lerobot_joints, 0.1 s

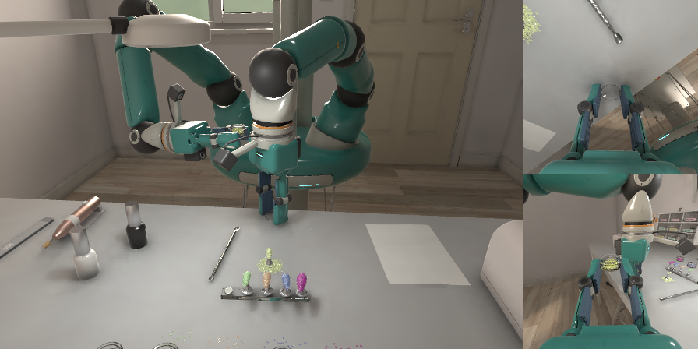R joints 15 39 115 90 78 20, 523 -75 120, 34 93 14, 94 -35 0, 28. L joints -22 65 44 -19 80 160, 614 0 16, 0 0 -100, -74 -67 0, 29. Torso joints 353. Camera 1162 48 331, -91 -11 -41, -11 99 -2
{"right_j1.pos": 14.7, "right_j2.pos": 38.7, "right_j3.pos": 115.0, "right_j4.pos": 90.3, "right_j5.pos": 78.0, "right_j6.pos": 19.8, "right_grip.pos": 29, "left_j1.pos": -22.5, "left_j2.pos": 64.5, "left_j3.pos": 44.5, "left_j4.pos": -18.7, "left_j5.pos": 79.6, "left_j6.pos": 159.6, "left_grip.pos": 30, "t1.pos": 353.0}

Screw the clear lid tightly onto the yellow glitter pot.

{"right_j1.pos": 14.7, "right_j2.pos": 38.6, "right_j3.pos": 115.1, "right_j4.pos": 90.4, "right_j5.pos": 78.0, "right_j6.pos": 19.8, "right_grip.pos": 0, "left_j1.pos": -22.8, "left_j2.pos": 63.5, "left_j3.pos": 45.1, "left_j4.pos": -18.6, "left_j5.pos": 80.0, "left_j6.pos": 159.3, "left_grip.pos": 0, "t1.pos": 353.1}
